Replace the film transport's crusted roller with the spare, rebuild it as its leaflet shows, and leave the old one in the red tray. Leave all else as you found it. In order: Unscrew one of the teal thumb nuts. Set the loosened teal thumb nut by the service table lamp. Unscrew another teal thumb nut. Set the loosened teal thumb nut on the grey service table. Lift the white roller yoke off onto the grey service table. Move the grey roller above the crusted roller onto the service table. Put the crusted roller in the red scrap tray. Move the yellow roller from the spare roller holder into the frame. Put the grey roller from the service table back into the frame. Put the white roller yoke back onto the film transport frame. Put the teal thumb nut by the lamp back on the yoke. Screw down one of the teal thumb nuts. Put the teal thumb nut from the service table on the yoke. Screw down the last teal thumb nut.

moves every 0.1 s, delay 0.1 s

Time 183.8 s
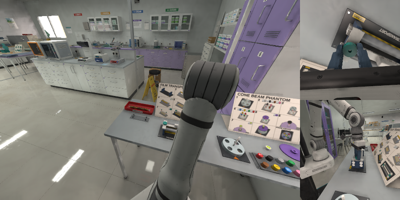C534 R573640367500600500401500485026e532526305

R500501500500557501500
R500501500500557501500
R500501500500557501500
R500500500500558501500
R500500500500558501500
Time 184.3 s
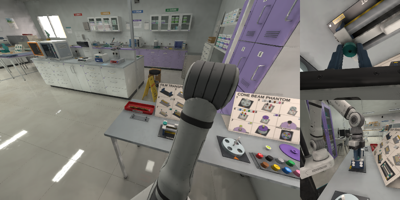C534 R573640367500600500446500584026e532526305

R500500500500557500500
R500500500500556500500
R500500500500556500500
R500500500500557500500
R500500500500557500500
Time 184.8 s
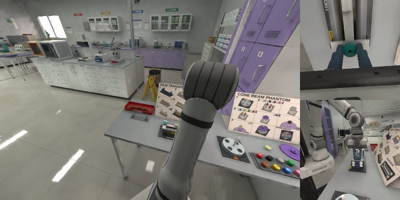C534 R573640367500600500546500589026e532526305

R500500500500556500500
R500500500500556500500
R500500501500557500500
R500500501500557500500
R500500501500553500510
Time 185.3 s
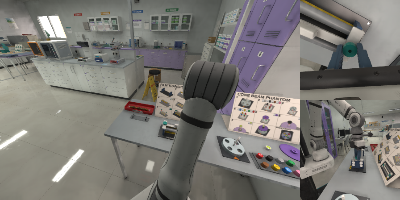C534 R573640367500600499599500515026e532526305

R500500501500533500508
R500500501500512500500
hold
hold
hold
R500500499500477500500
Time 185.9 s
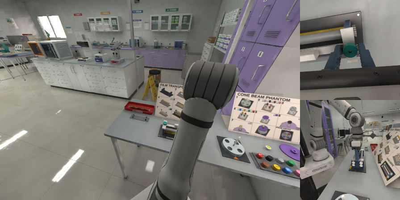C534 R573640367500600499594500465034e532526305

R500499499500455500500
R500499500500446500500
R500500501500445500500
R500500500500444500500
R500500500500444500500
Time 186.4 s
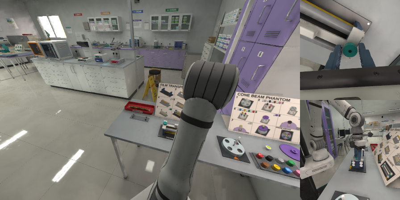C534 R573640367500600499589500546034e532526305

R500500500500445500500
R500500500500445500500
R500500500500444500500
R501500500500444500500
R501500500500445500500
